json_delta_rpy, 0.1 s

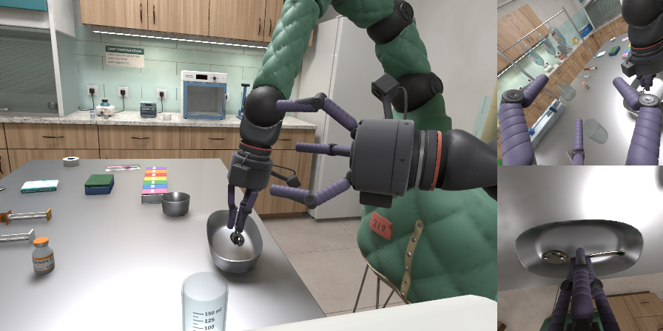R 505 -75 53, 17 -1 -99, 40 -92 8, 11. L 503 125 260, 75 -66 -7, -66 -73 -14, 102. Camera 649 485 343, -27 -93 -27, -96 26 6

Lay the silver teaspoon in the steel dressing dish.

{"right": {"position": {"x": 0.1, "y": -0.7, "z": -6.0}, "rotation": {"roll": 0.4, "pitch": 0.0, "yaw": 0.0}, "grip": 0.06}, "left": {"position": {"x": 0.3, "y": -0.5, "z": -0.1}}}
